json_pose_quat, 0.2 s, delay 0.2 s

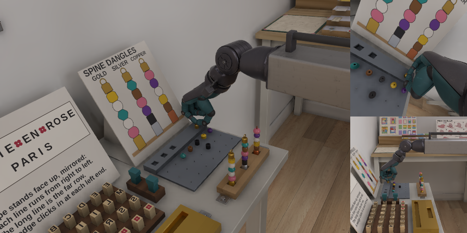R 817 243 821, -5 4 -100, 95 31 -4, 0, tips 17 41 103, 20 52 102, 7 33 79, -9 30 72, -17 30 63. Base. Camera 186 635 1300, 76 -39 -51, -51 -85 -11
{"arm": {"position": [0.817, 0.243, 0.821], "rotation": [0.033, -0.587, -0.809, 0.001], "gripper": 0.000, "thumb": [0.017, 0.041, 0.103], "index": [0.020, 0.052, 0.102], "middle": [0.007, 0.033, 0.079], "ring": [-0.009, 0.030, 0.072], "little": [-0.017, 0.030, 0.063]}, "base": [0.000, 0.000, 0.000]}

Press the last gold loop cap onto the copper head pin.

{"arm": {"position": [0.817, 0.243, 0.826], "thumb": [0.018, 0.045, 0.101], "index": [0.021, 0.046, 0.098], "middle": [0.007, 0.031, 0.073], "ring": [-0.009, 0.028, 0.066], "little": [-0.016, 0.031, 0.059]}}
